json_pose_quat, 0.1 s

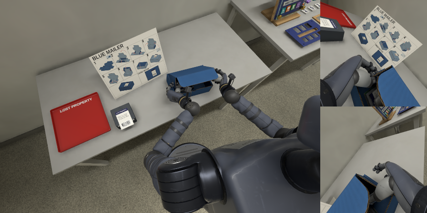R 563 -151 123, 75 52 -41, 48 -85 -19, 88, tips 15 -5 125, 24 98 125, 6 98 125, -10 41 65, -22 40 58. L 540 85 122, 85 -34 -41, -28 -94 19, 2, tips 17 -38 125, 24 -55 126, 6 -56 125, -10 -42 59, -21 -41 53. Base. Camera 116 264 880, 37 -8 -92, -22 -98 -1
{"right": {"position": [0.563, -0.151, 0.123], "rotation": [0.214, -0.823, -0.163, -0.501], "gripper": 0.088, "thumb": [0.015, -0.005, 0.125], "index": [0.024, 0.098, 0.125], "middle": [0.006, 0.098, 0.125], "ring": [-0.010, 0.041, 0.065], "little": [-0.022, 0.040, 0.058]}, "left": {"position": [0.540, 0.085, 0.122], "rotation": [0.158, 0.837, -0.070, 0.519], "gripper": 0.002, "thumb": [0.017, -0.038, 0.125], "index": [0.024, -0.055, 0.126], "middle": [0.006, -0.056, 0.125], "ring": [-0.010, -0.042, 0.059], "little": [-0.021, -0.041, 0.053]}, "base": [0.000, 0.000, 0.000]}

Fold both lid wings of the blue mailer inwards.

{"right": {"position": [0.556, -0.152, 0.125], "thumb": [0.015, -0.004, 0.125], "index": [0.024, 0.098, 0.126], "ring": [-0.010, 0.040, 0.065], "little": [-0.022, 0.040, 0.059]}, "left": {"position": [0.540, 0.084, 0.122], "rotation": [0.162, 0.836, -0.076, 0.519], "gripper": 0.000, "thumb": [0.014, -0.046, 0.122], "index": [0.023, -0.051, 0.124], "middle": [0.006, -0.051, 0.123], "ring": [-0.010, -0.042, 0.058]}}
